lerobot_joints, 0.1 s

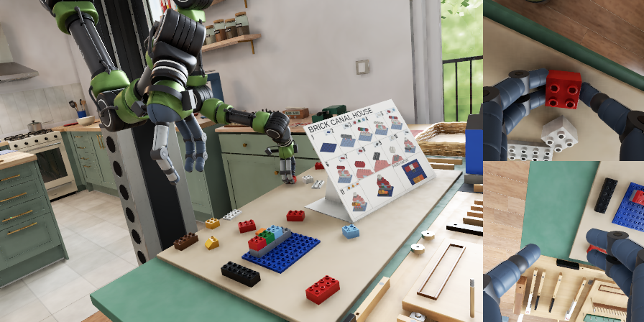R joints 4 21 95 -37 -97 -124, 600 -319 316, 0 0 -100, -33 94 0, 45, tips 0 -32 145, 12 30 146, -12 31 146. L joints 16 -17 91 -41 -80 -77, 290 355 31, 0 0 -100, -34 94 0, 25, tips 0 21 144, 12 -21 146, -12 -22 146. Torso joints 813. Base. Camera 1102 -653 467, -70 66 -25, 71 69 -17
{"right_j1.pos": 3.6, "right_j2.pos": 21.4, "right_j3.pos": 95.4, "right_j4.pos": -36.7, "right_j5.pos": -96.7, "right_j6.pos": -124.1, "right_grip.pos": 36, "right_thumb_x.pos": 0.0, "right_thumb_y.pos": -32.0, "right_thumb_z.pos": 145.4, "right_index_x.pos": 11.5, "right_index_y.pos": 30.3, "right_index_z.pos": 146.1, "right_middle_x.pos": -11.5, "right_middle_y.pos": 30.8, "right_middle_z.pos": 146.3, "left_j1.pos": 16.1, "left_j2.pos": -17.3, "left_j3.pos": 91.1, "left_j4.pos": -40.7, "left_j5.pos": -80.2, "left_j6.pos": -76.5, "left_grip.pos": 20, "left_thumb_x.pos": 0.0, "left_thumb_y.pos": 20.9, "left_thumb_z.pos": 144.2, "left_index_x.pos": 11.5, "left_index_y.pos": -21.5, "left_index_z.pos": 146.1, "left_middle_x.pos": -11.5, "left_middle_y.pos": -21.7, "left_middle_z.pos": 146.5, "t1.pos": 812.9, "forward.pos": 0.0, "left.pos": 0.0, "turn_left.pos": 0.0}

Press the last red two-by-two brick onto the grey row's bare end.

{"right_j1.pos": 3.6, "right_j2.pos": 21.4, "right_j3.pos": 95.4, "right_j4.pos": -36.7, "right_j5.pos": -96.7, "right_j6.pos": -124.2, "right_grip.pos": 36, "right_thumb_x.pos": 0.0, "right_thumb_y.pos": -31.7, "right_thumb_z.pos": 144.7, "right_index_x.pos": 11.5, "right_index_y.pos": 30.3, "right_index_z.pos": 146.1, "right_middle_x.pos": -11.5, "right_middle_y.pos": 31.0, "right_middle_z.pos": 146.3, "left_j1.pos": 14.3, "left_j2.pos": -18.2, "left_j3.pos": 94.8, "left_j4.pos": -40.5, "left_j5.pos": -82.2, "left_j6.pos": -78.5, "left_grip.pos": 8, "left_thumb_x.pos": 0.0, "left_thumb_y.pos": -1.4, "left_thumb_z.pos": 134.3, "left_index_x.pos": 11.5, "left_index_y.pos": -1.4, "left_index_z.pos": 139.1, "left_middle_x.pos": -11.5, "left_middle_y.pos": -2.0, "left_middle_z.pos": 139.7, "t1.pos": 813.0, "forward.pos": -0.1, "left.pos": -0.1, "turn_left.pos": 0.0}
